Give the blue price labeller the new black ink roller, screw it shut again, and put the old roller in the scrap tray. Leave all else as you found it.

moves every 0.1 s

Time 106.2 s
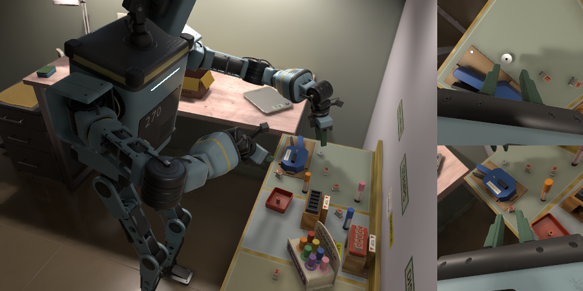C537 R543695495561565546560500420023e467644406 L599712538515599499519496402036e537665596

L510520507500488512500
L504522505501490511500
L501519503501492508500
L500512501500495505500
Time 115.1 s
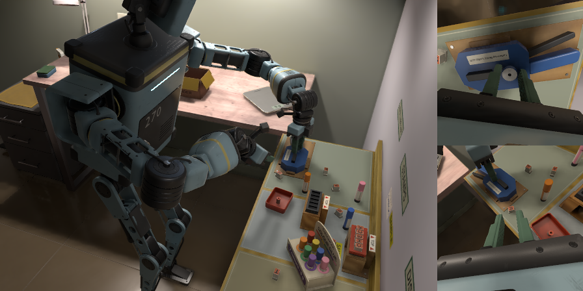C537 R543694495561565546560500420023e467644406 L575718534500600499562500579031e538657603

L500501500500449500500
L500501500500446500500
L500500500500445501500
L500500500500444501500
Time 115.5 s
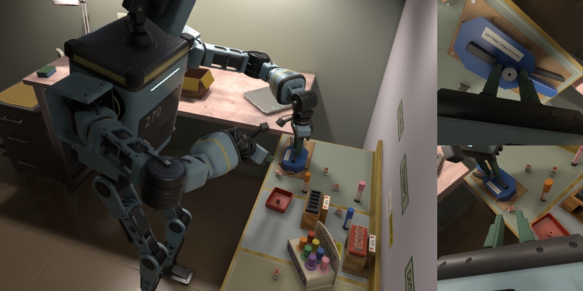C537 R543695495561565546560500420023e467644406 L575718534500600500496500600031e537659602

L501500500500444500500
L501500500500444500500
L500500500499445500500
L500500500500445500500
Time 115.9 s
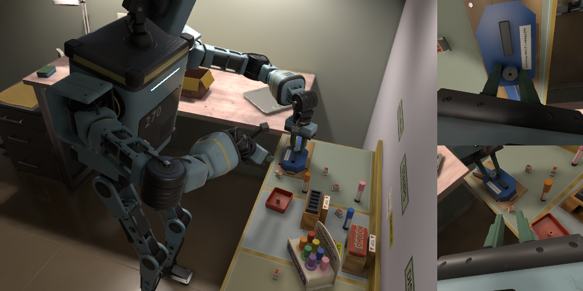C537 R543695495561565546560500420023e467644406 L575718534500600500425500566031e537661602

L500500500500444500500
L500500500500444500500
L500501500500445500500
L500500500500445500500
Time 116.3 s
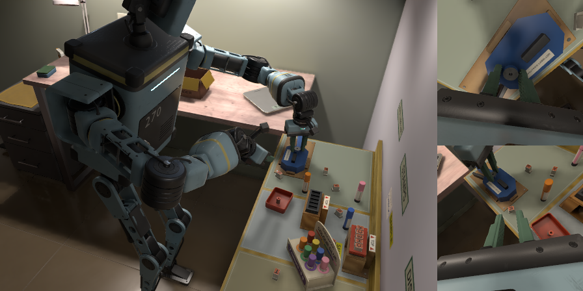C537 R543695495561565546560500420023e467644406 L575718534500600500401500489031e536664601

L500500500500444500500
L500500500500444500500
L500500500500444500500
L500500500499445500500
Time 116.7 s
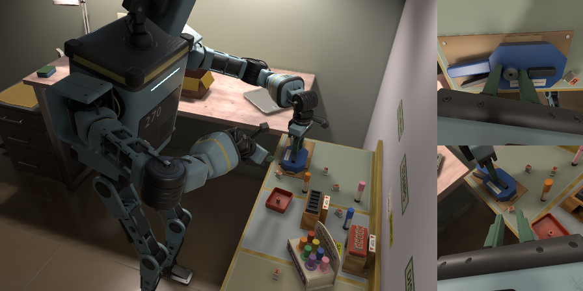C537 R543695495561565546560500420023e467644406 L575718534500600501441500419031e535667601

L500500500500445500500
L500500500500444500500
L500500499500445500500
L500500500500445500500
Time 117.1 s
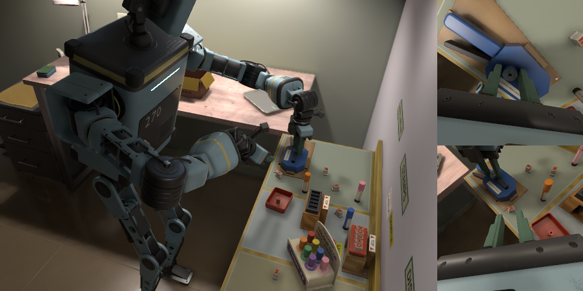C537 R543695495561565546560500420023e467644406 L575718534500600500528500404031e534670599

L500500500500444500500
L500500500500444500500
L500500500500444500500
L500500500500444500500
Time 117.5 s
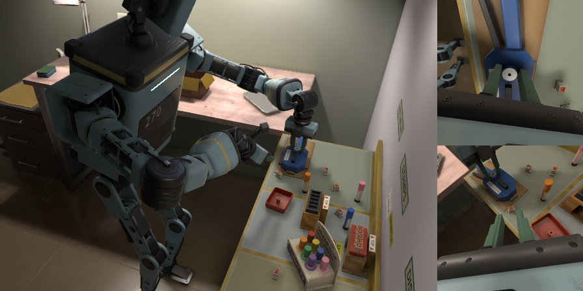C537 R543695495561565546560500420023e467644406 L575718534500600500585500447031e532674598

L500500500499445500500
L500500499499446500500
L500501500500461500500
L500500500500482500500
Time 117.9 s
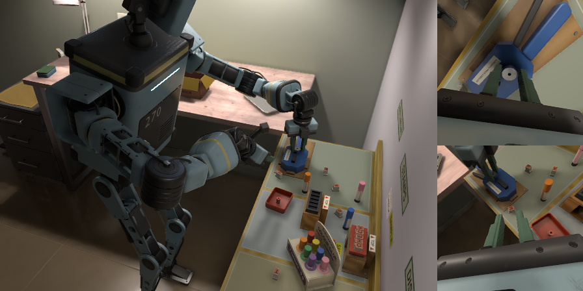C537 R543695495561565546560500420023e467644406 L575718534500600500599500517031e531678596

L500500500
hold
L500500500500501500483
hold
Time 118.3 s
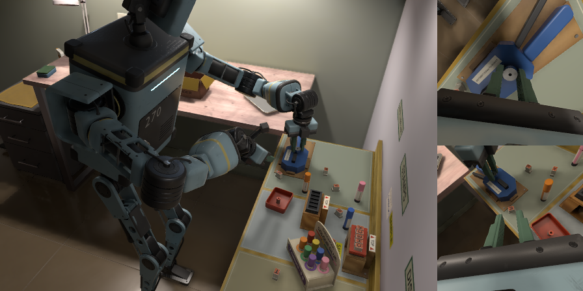C537 R543695495561565546560500420023e467644406 L575718534500600499598501520025e530678596

hold
hold
hold
L500500500501516500500
L500500500501538500500
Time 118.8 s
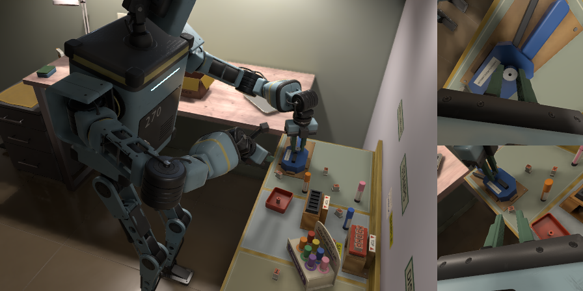C537 R543695495561565546560500420023e467644406 L575718534500600500600500503024e531678596

L500500500500552500500
L500500501500555500500
L500501500501555500500
L500501500501555500500
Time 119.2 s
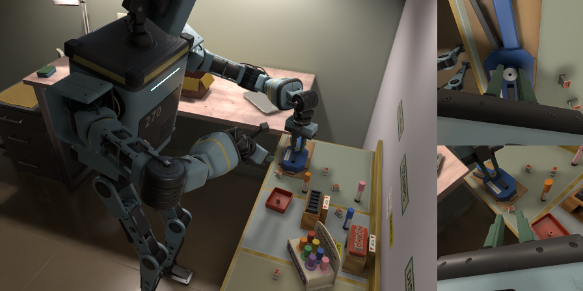C537 R543695495561565546560500420023e467644406 L575718534499600500578500437024e533673598

L500501501500555500500
L500501501500556500500
L500501501501555499500
L500501501501556499500
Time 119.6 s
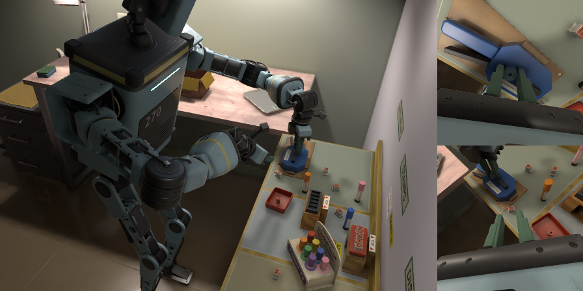C537 R542695495561565546560500420023e467644406 L575718534500600500497500400024e534669600

L500501501501555500500
L500501501501555500500
L500501501501555500500
L500501501501556500500
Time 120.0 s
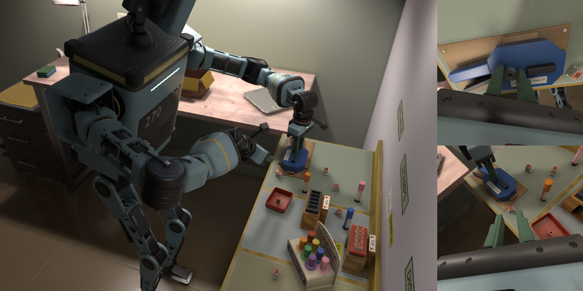C537 R542695495561565546560500420023e467644406 L575718534500600500432500426024e535666601

L500501501501556499500
L500501501501555499500
L500501501501556499500
L500501501501556499500
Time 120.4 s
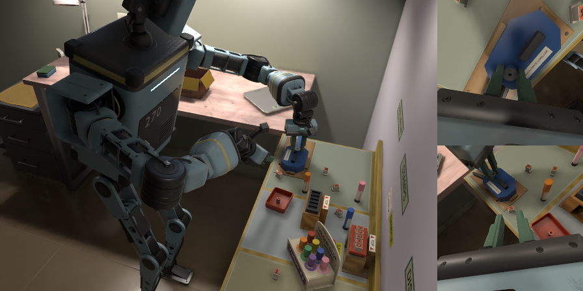C537 R542695495561565546560500420023e467644406 L575718534500600500401500510024e536663602

L500501501501555499500
L500501501500556499500
L500501501500556499500
L500502501500556500500
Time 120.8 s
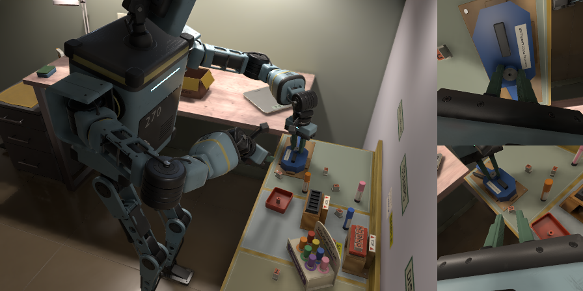C537 R542695495561565546560500420023e467644406 L575718534500600500440500580024e537660602

L500502501500556500500
L500502501500556499500
L500501501500556499500
L500502501500556500500
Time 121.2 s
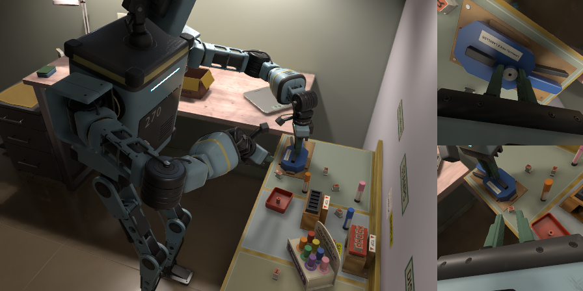C537 R542695495561565546560500420023e467644406 L575718534500600500518500598024e538658602

L500502501500555500500
L500502501500555499500
L500502501500539500500
L500502501500517500500
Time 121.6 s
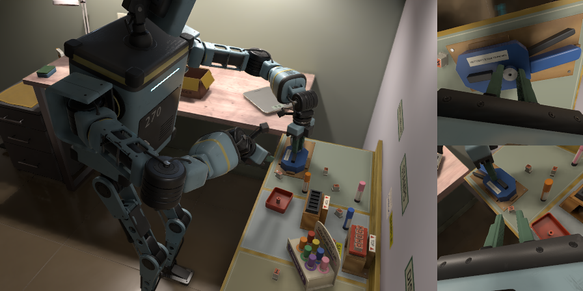C537 R542695495561565546560500420023e467644406 L575718534500600499574501568024e538657603

hold
hold
L500500500500500500500
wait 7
L500500500500500500510
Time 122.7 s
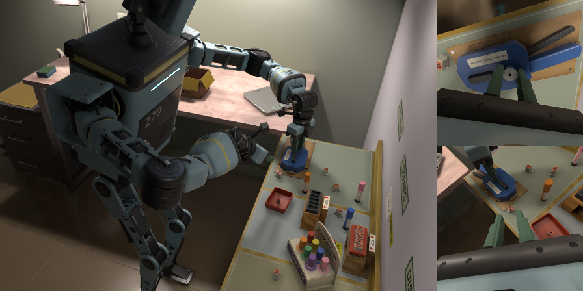C537 R543694495561565546560500420023e467644406 L575718534500600499575501567024e538657603

L500500500500500500507
hold
hold
L500500500500499500500
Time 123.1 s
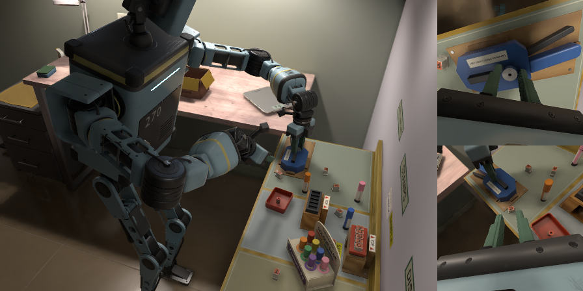C537 R543694495561565546560500420023e467644406 L575718534500600499575501567031e538657603

L500501500500482500500
L500501500500459500500
L500501500500447500500
L500501500500445501500
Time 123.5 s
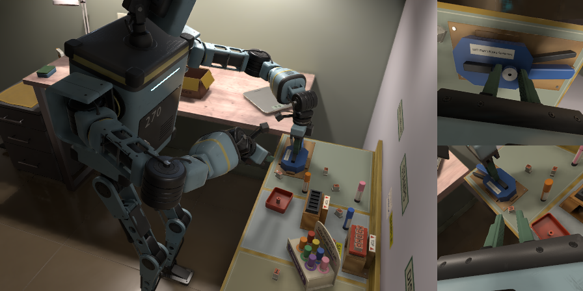C537 R543695495561565546560500420023e467644406 L575718534500600499535500594031e538658603

L500501500500444501500
L500500500500445500500
L500500500500445500500
L500500500500445500500
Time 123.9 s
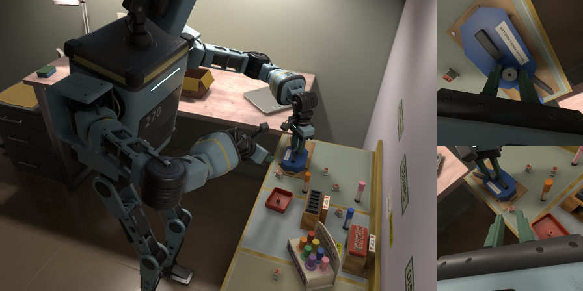C537 R543695495561565546560500420023e467644406 L575719534500600500455500589031e537660602

L500500500500444500500
L500501500500444500500
L500501501500444500500
L500500501499444500500
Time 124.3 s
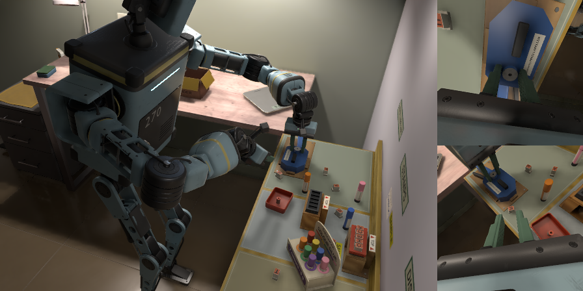C537 R543695495561565546560500420023e467644406 L575719534500600500407500537031e536663602

L500500500499445500500
L500500500500445500500
L500500499500445500500
L500500499500444500500
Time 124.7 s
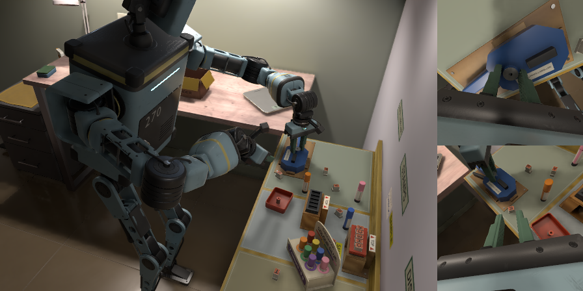C537 R543695495561565546560500420023e467644406 L575719534500600500409500457031e535665601

L500500500500444500500
L500500501500444500500
L500500500500444500500
L500500500499445500500
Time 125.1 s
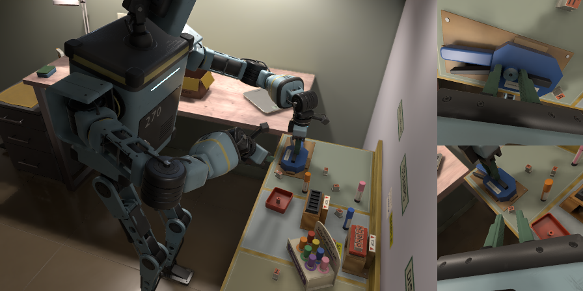C537 R543695495561565546560500420023e467644406 L575719534500600501480501402031e534668600

L500501500499445500500
L500500500500444500500
L500500499500444500500
L500500500500444500500
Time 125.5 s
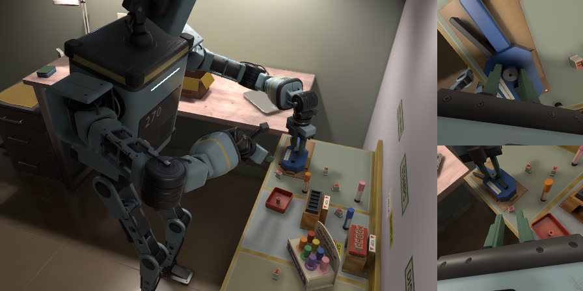C537 R543695495561565546560500420023e467644406 L575719534500600500558500419031e533672599

L500500500500445500500
L500500500500445500500
L500500500499445500500
L500500500499446500500
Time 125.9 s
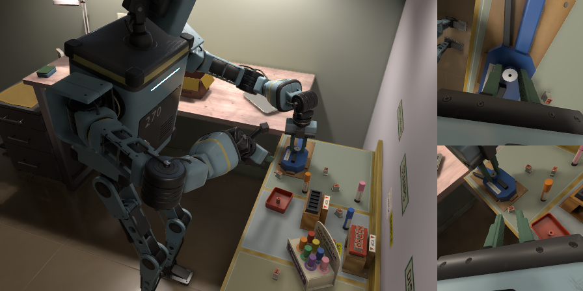C537 R543695495561565546560500420023e467644406 L575719534500600500599500487031e531676597

L500500499500463500500
L500500500500484500500
hold
hold
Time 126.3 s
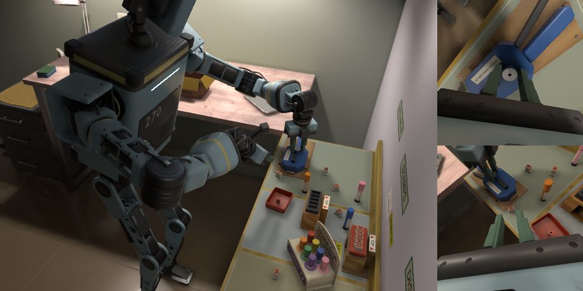C537 R543695495561565546560500420023e467644406 L575719534500600500598500521031e530678596

L500500500500501500483
hold
hold
hold
L500500500500501500500
